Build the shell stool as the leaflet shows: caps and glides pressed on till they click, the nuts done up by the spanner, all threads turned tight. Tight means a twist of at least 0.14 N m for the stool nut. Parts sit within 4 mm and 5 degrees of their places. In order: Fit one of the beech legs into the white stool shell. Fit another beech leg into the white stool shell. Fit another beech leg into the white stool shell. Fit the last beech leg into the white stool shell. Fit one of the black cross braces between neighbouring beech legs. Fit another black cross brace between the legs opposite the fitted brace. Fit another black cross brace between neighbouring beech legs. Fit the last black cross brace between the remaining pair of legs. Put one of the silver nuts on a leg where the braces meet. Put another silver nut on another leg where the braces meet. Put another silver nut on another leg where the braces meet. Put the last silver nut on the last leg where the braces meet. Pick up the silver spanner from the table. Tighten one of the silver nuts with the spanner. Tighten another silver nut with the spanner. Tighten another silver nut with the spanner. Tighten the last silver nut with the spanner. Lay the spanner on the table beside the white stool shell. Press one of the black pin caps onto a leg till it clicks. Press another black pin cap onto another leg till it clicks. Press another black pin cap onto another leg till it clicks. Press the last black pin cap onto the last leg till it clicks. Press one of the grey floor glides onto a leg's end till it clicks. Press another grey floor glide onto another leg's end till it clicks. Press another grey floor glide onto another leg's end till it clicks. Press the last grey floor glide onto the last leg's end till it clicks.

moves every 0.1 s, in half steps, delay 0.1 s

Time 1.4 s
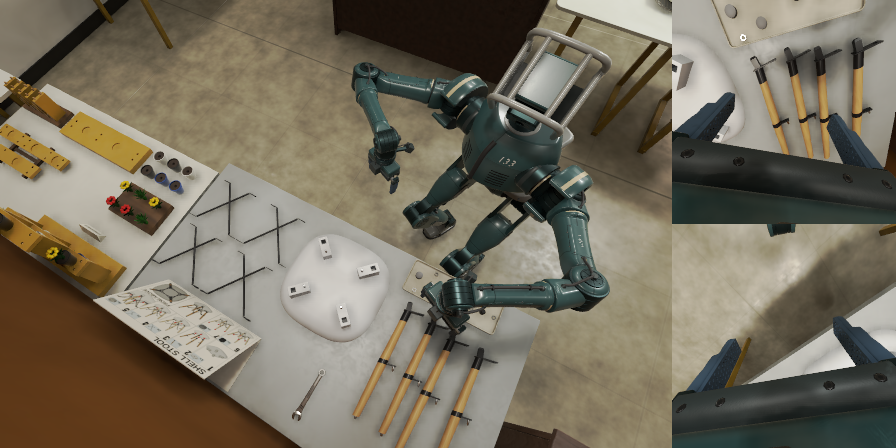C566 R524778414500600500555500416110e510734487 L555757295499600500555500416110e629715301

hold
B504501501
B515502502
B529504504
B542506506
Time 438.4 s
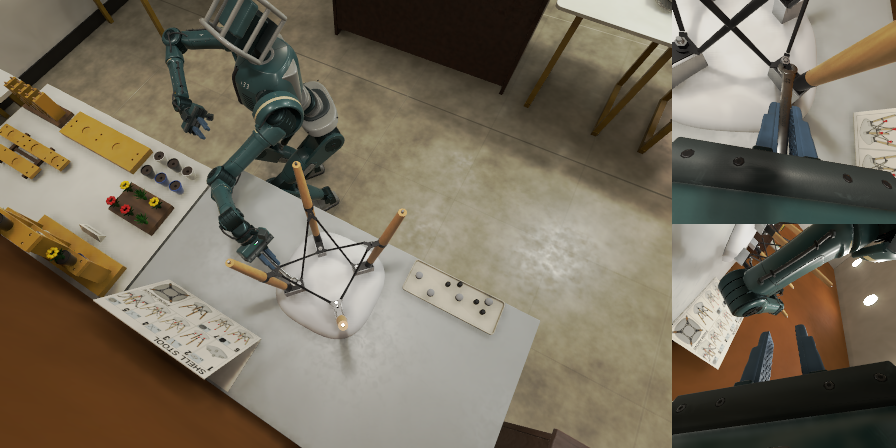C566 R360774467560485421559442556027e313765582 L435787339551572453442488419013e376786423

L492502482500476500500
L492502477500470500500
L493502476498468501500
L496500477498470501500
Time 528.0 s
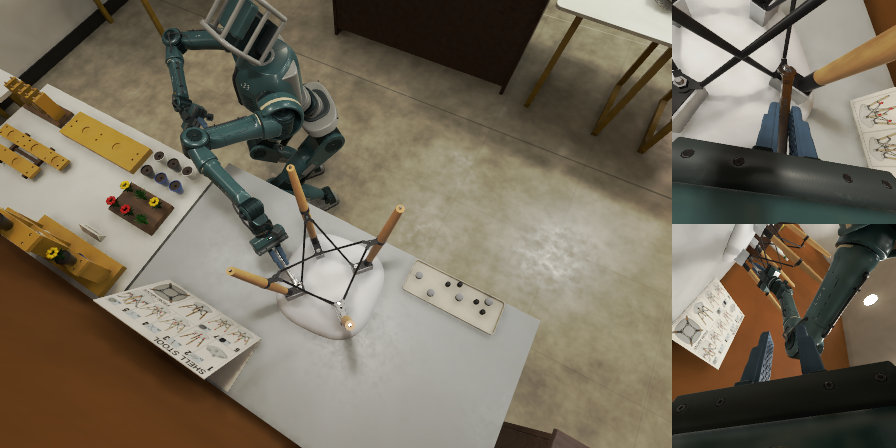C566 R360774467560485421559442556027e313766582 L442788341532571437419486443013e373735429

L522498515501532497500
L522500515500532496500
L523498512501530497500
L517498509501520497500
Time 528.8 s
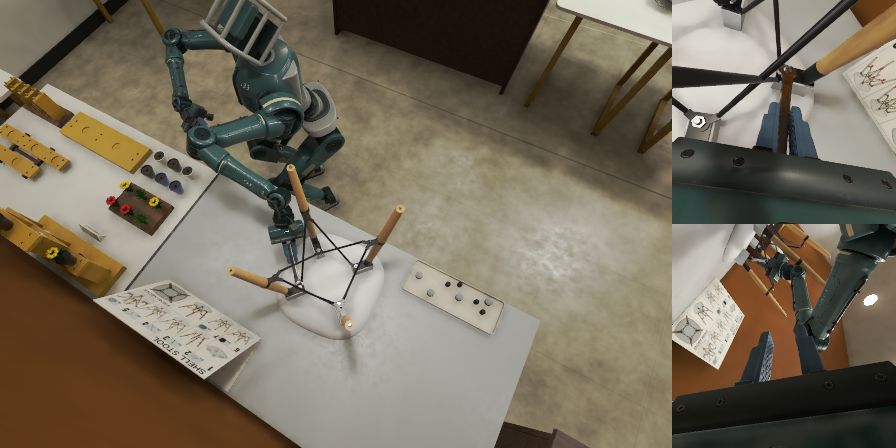C566 R360774467560485421559442556027e313766582 L448788344511571430405486471013e381729422

hold
L499498510
L491498517499494498500e486494520
L476494507502472499500e467500540
L466496492503450501500e462502550
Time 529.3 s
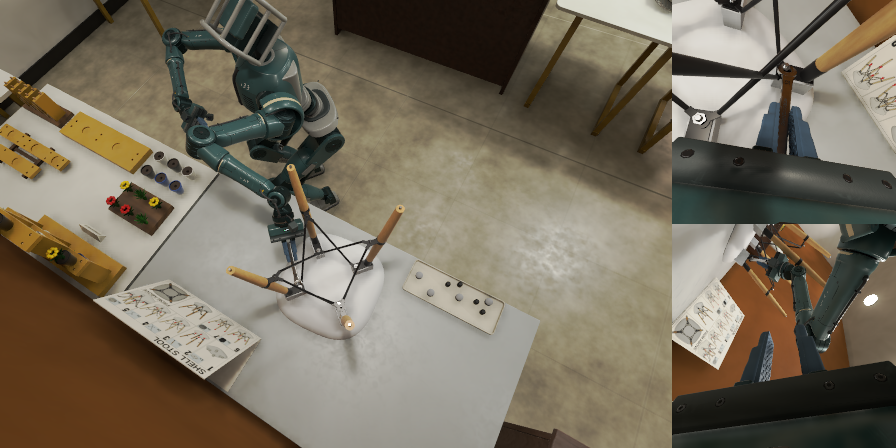C566 R360774467560485421559442556027e313765582 L446788346513570430406486468013e377728427

L462498482502448499500e467512540
L467498479500454500500e468540521
L471500477498456501500e463586503
L473504474498454501500e469622486
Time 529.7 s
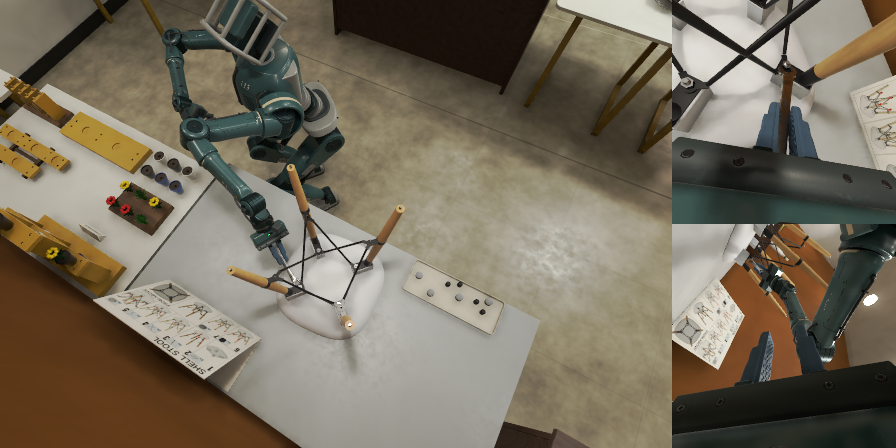C566 R360774467560485421559442556027e313766582 L439787342538571441425487436013e369738432

L473508465500448500500e492622466
L480506470500454500500
L494500485498476501500
hold
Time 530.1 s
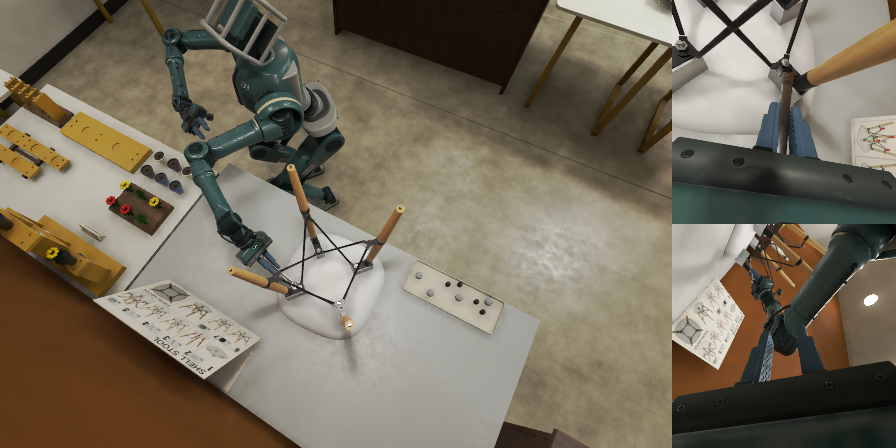C566 R360774467560485421559442556027e313766582 L434788336556571457450488414013e369756426

hold
hold
L497502499499498498500
L497502499499496498500
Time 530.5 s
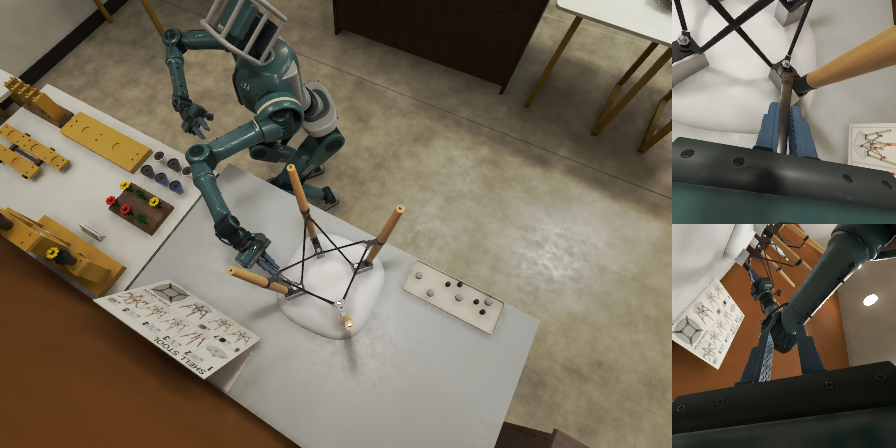C566 R360774467560485421559442556027e313766582 L434787335556571457450487414013e369757426

L495500491500488500500
L493500483500480500500
L492500477500472500500
L493500476500468500500
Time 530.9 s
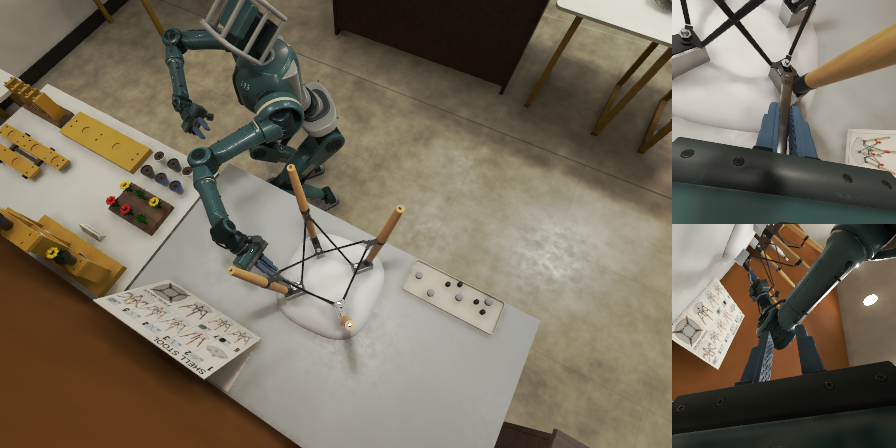C566 R360774467560485421559442556027e313766582 L433788333561570464461487409013e372760421

L499500478500470500500
L501500481498474501500
L505500488498484501500
L508500498
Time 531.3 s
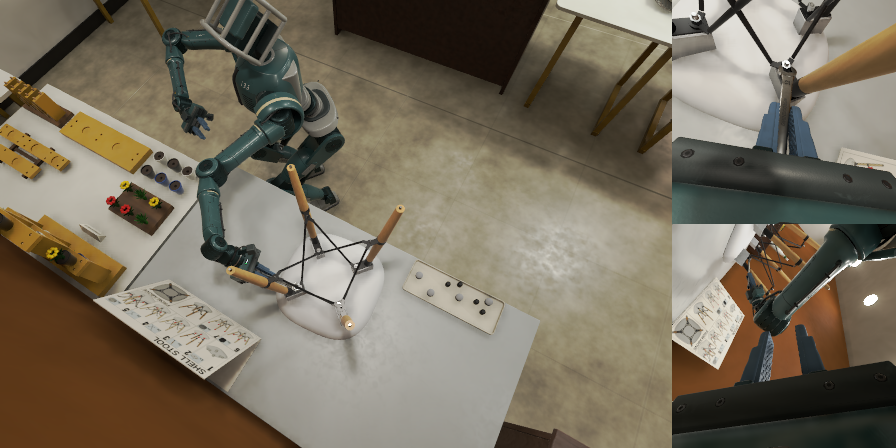C566 R360774467560485421559442556027e313766582 L433787328567571478481487403013e379762413

L507500505500506500500
L506500510500514500500
L506500519500526500500
L510500529500538500500
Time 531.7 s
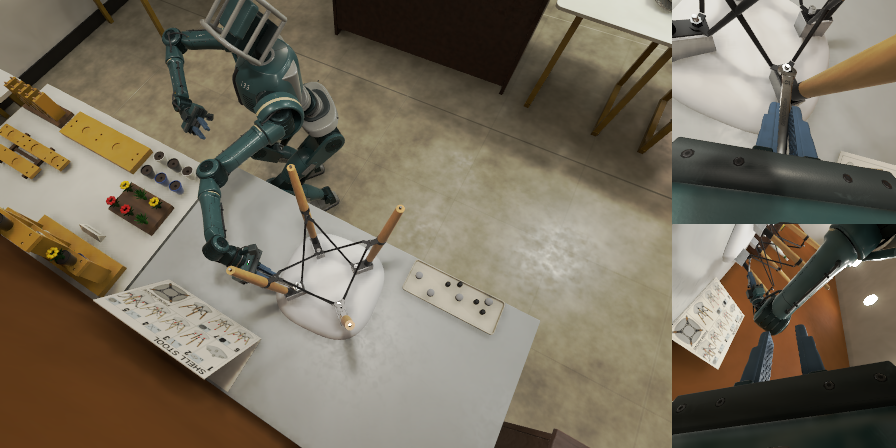C566 R360774467560485421559442556027e313766582 L434788330566571473475487404013e375761418

L512498530500542500500
L514498529500540500500
L511498519500526500500
L508498509500512500500
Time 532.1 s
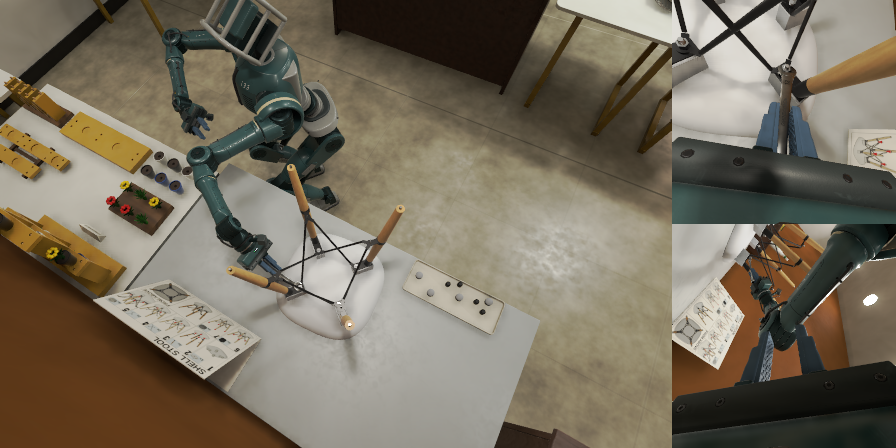C566 R360774467560485421559442556027e313766582 L437788336554571454447486416013e369754427

L504498502502506499500
L502500503499506498500
L501500502499504498500
hold
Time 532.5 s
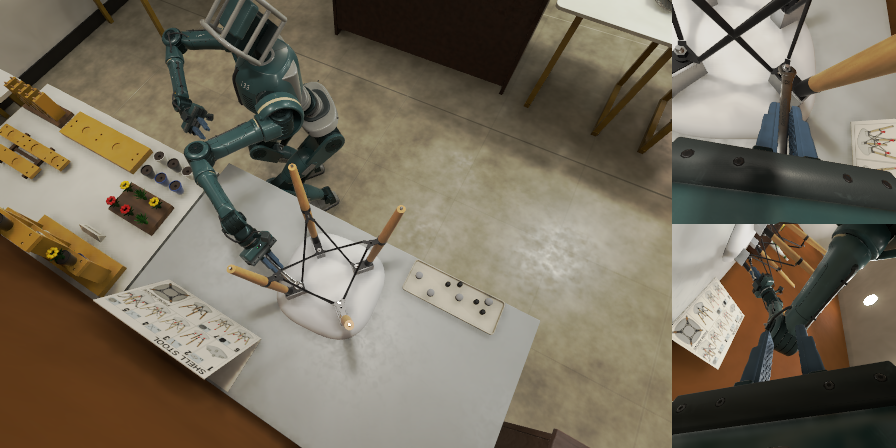C566 R360774467560485421559442556027e313766582 L437788337552571452443487419013e368753427

hold
L509498508500520500500
L521496520498540501500
L525496520498546501500
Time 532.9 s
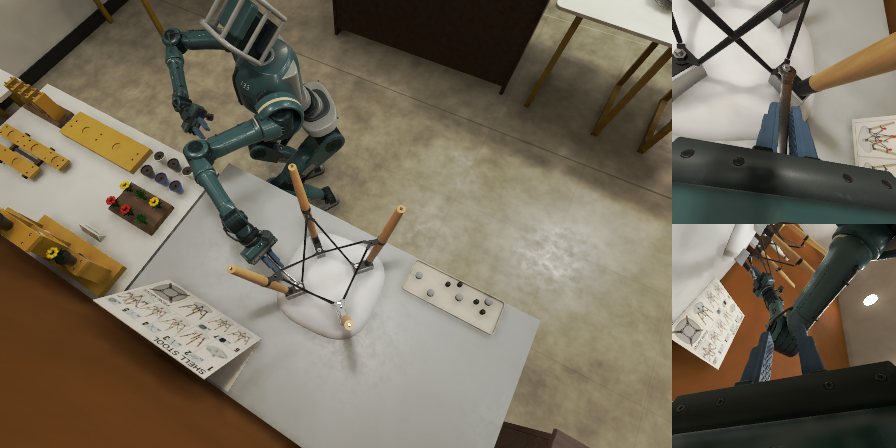C566 R360774467560485421559442556027e313766582 L439788338547571447435487425013e369745429

L524496518499542498500
L519496512499530498500e527438498
L506496503499516498500e515468498
L500496500499510498500
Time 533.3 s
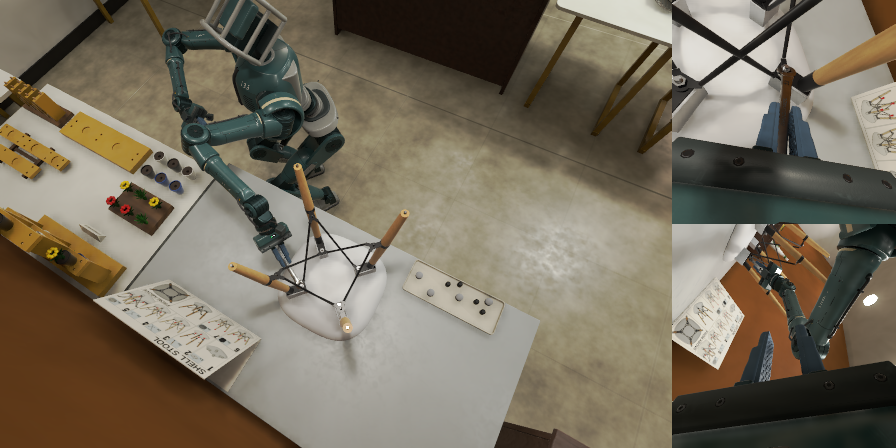C566 R360774467560485421559442556027e313765582 L443788342532571437419487443013e374731429

L497496499
hold
L500498500497502499500
hold
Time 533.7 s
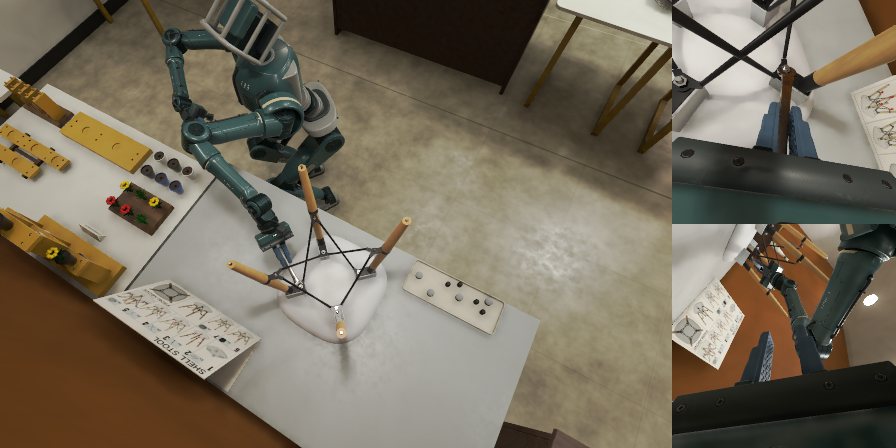C566 R360774467560485421559442556027e313765582 L443788342531571436417487446013e374731429

hold
L496500500497496499500
L488498500497490499500
L486498504498492501500
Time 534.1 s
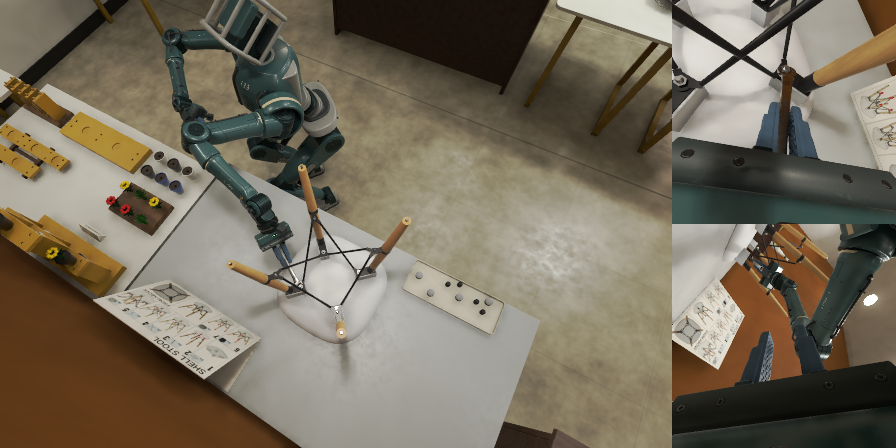C566 R360774467560485421559442556027e313765582 L442788342533570436418487444013e373732430

L488500507
L491500508
L493500504
L497500502
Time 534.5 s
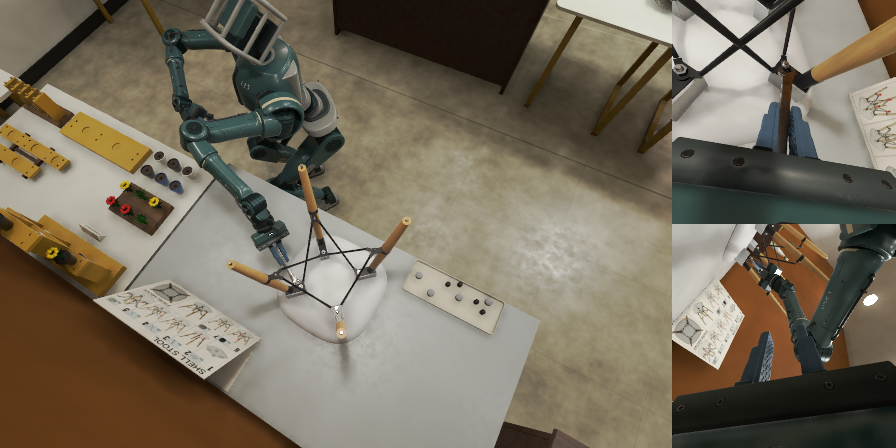C566 R360774467560485421559442556027e313765582 L440788343534570437420486442013e371732432

hold
hold
L476494511500494500500
L451488523499488498500
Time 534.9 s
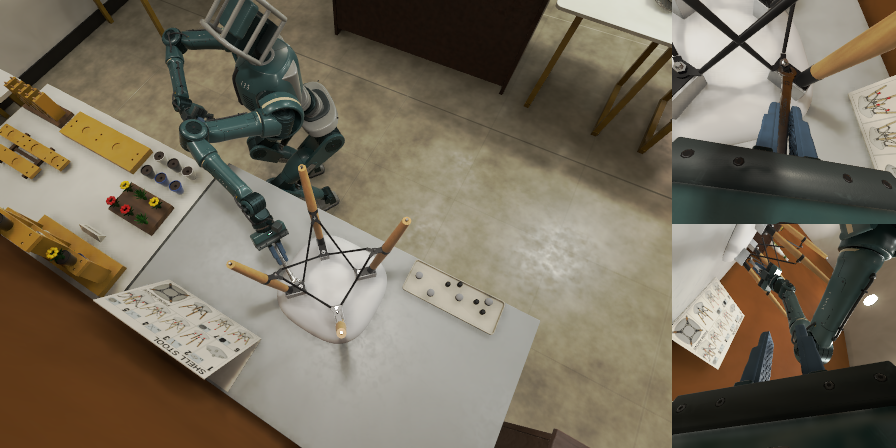C566 R360774467560485421559442556027e313765582 L438787344535570437421486441013e370733434

L439476526500484496500
L445462525501484490500
L471430526503484477500
R500500500 L503402533503486466500
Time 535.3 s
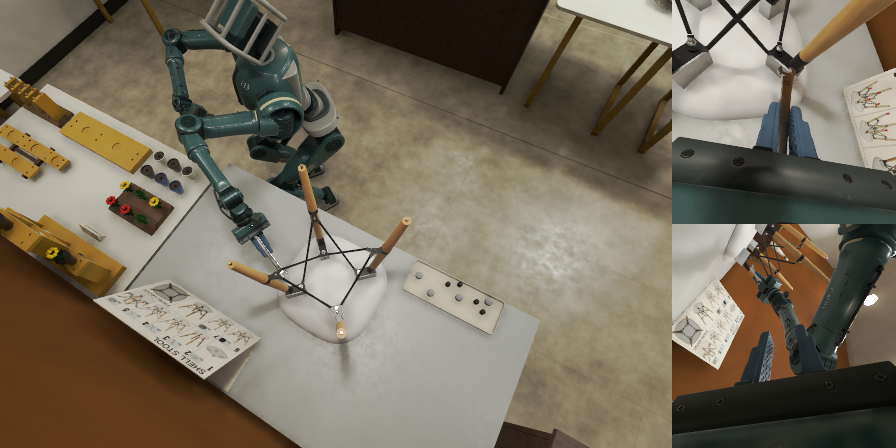C566 R360774467560485421559442556027e313765582 L428778350548566443427494432013e362743446

L526386538502486460500
L537382541501486458500
L542382541499484454500
L544382544496482454500
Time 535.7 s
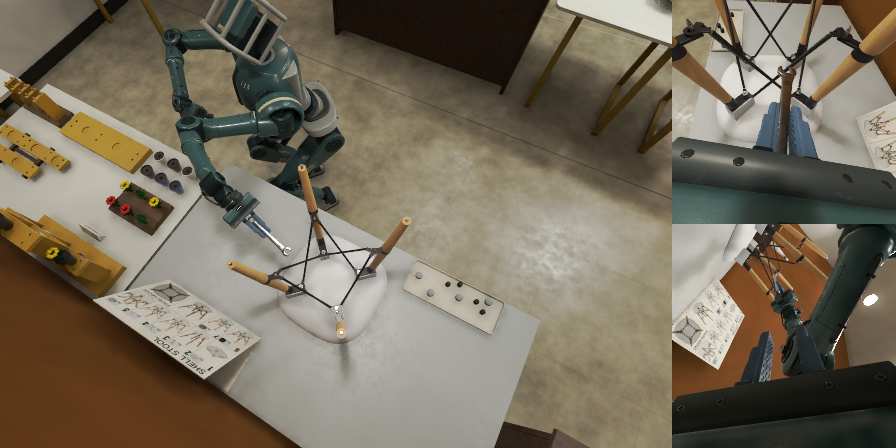C566 R360774467560485421559442556027e313765582 L435752359572547450437517424013e359749449

L543384547494480453500
L542386552493478451500
L535384561490476450500
R499500498499502503500 L528388569487472450500
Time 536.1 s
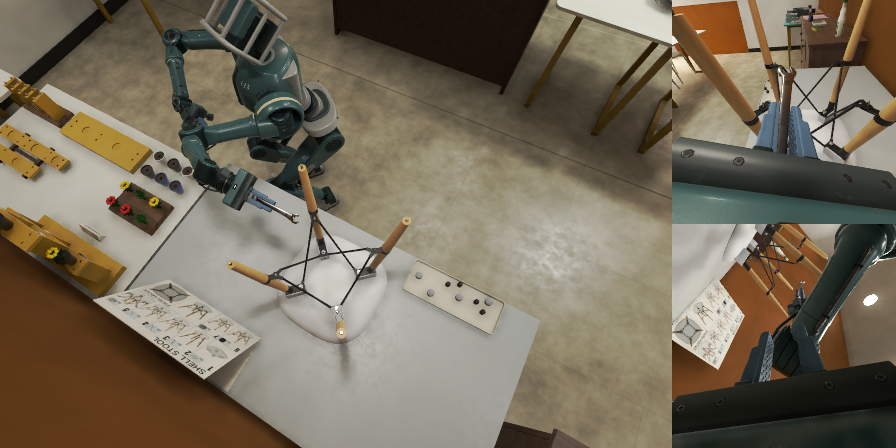C566 R360774467560485421559442556027e313766582 L444726371591515462459531414013e359758446

R490494494496506514500 L515392579484468452500
R481488490493512527500 L502398589482466453500
R470480485489518541500 L487406598481462455500
R466474480487520549500 L473418601481458458500e525562463
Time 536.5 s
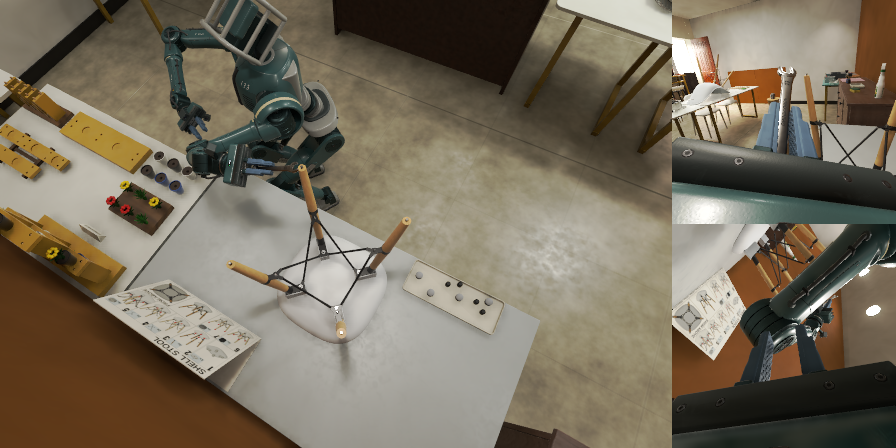C566 R356772465555492417574458553027e313762583 L445703390597477487494528404013e363772439

R460470479485522555500 L457430606478458462500e529558462
R457468481483520558500 L445444610477458465500e536554458
R459466484483516558500 L435458609475456468500e540548456
R461464488481510559500 L425470603471456473500e538536457
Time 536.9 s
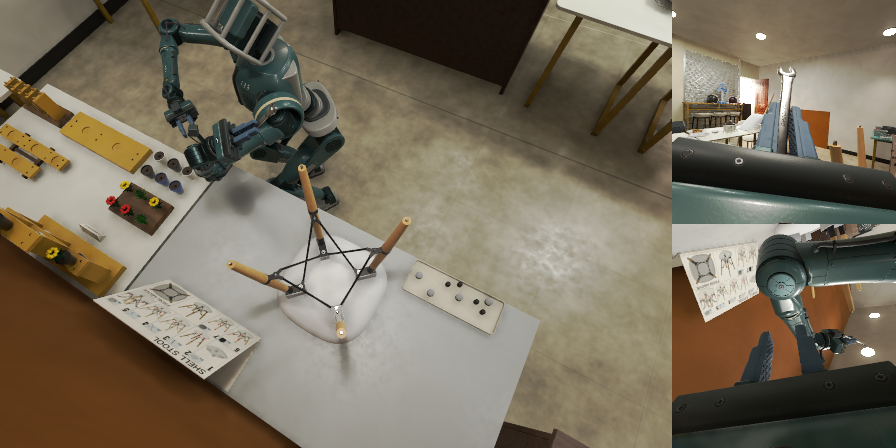C566 R347765461544503410590501544027e314754584 L433690414585453523530509405013e369784431

R464462493482502561500 L414484600468458477500
R468462497481496559500 L408498597467462479500
R476462502481490559500 L405514592467464482500
R482462505482484557500 L403526584465464483500
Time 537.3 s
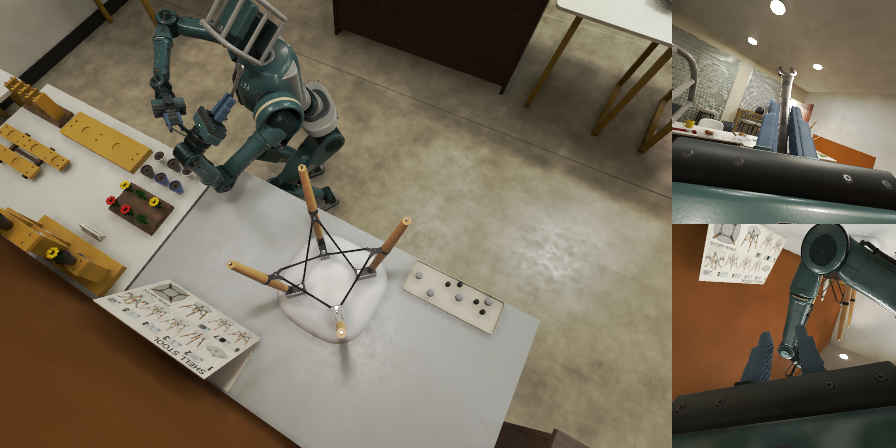C566 R340756460543510410578547542027e315744584 L413689435566451557556480419013e377789424

R489460509482478557500 L402538575462466485500
R494462513483472554500 L400548567461470488500
R496464516484470553500 L399558561462474490500
R497466518484468553500 L401568552462476490500
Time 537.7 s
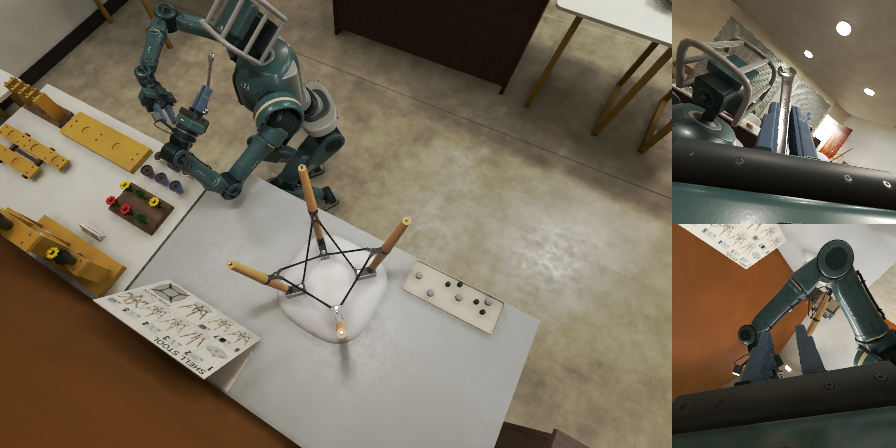C566 R338748463554519418542579546027e317738582 L390699451545465582568454443013e382791419

R500466521483466551500 L405576543461476488500
R500466523482466549500 L407582535461478488500
R497466527482466549500 L411588530462480490500e508500493
R496466530482464549500 L415590528463482491500
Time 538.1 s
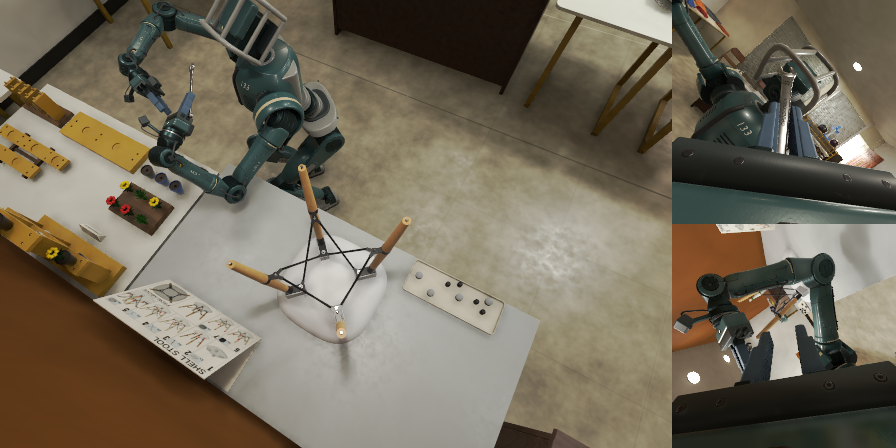C566 R337741468564532430496592539027e318734579 L369718459528488595570434472013e385792416

R497464534483462547500 L423588526465484490500
R495464535483460547500e512472477 L431586521469484490500
R495462535482458545500 L445574517476486491500
R495460535483458542500 L461556513483490494500
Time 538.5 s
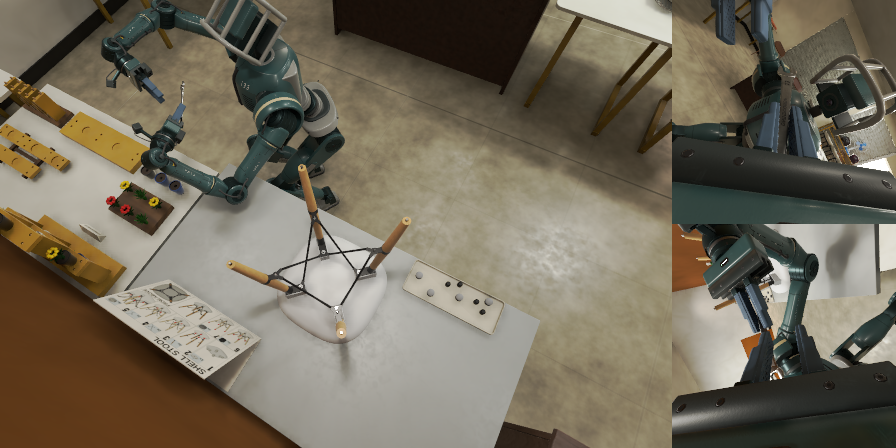C566 R336732476569548445454587518027e320728574 L353736464517509598566425496013e387793415

R499470531487464537500 L481528506489494497500
R506482519490470531500
R522504499494482517500 L500498500
R530522485
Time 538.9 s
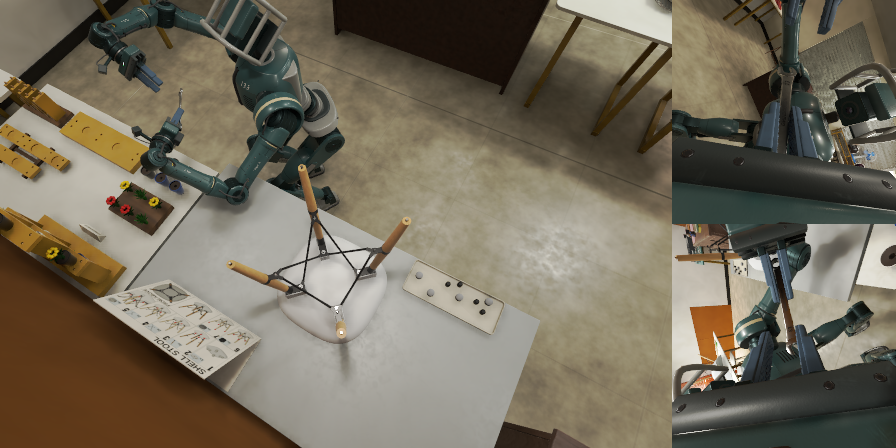C566 R338728479567560456433575499027e322725570 L351740465514514598565424501013e387793415

R523520487
R507508496500500500500
hold
hold
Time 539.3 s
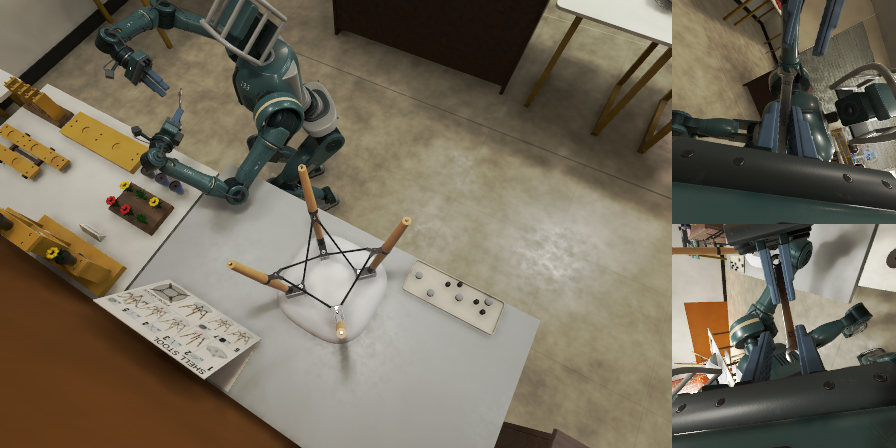C566 R341731478567560456433574499027e322725569 L351740465514514598566424501013e387793415

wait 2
R509512495
R518524492497500499500
R529532486
R533532481
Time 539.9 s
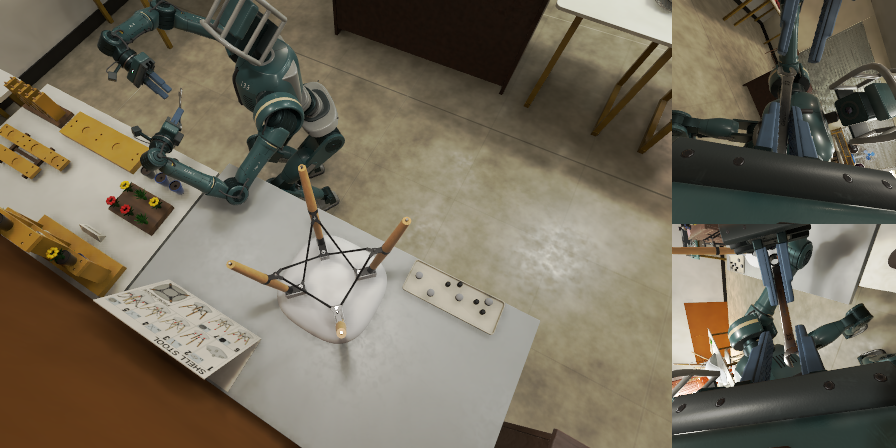C566 R343735477568559456433575498027e321727570 L351740465514514598565424501013e387793415

R528526481
R518518487
R509508495
R503502498
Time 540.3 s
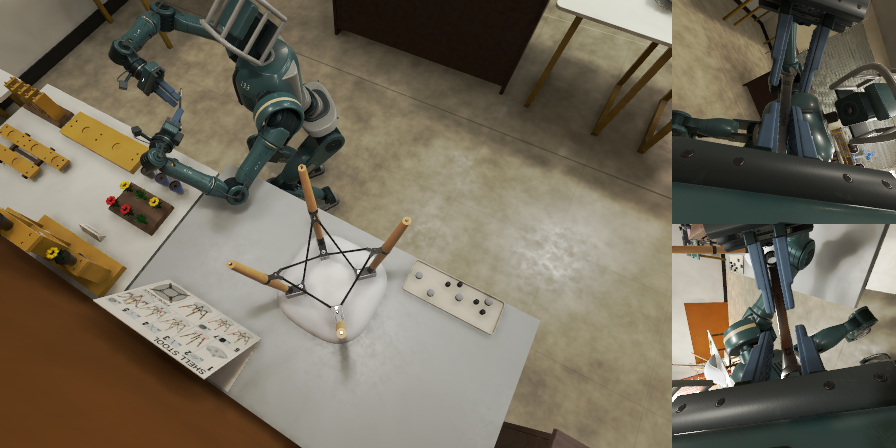C566 R349740473568559456434575498027e320728569 L351740465514514598565424501013e387793415

hold
R500500500500500500472
hold
hold
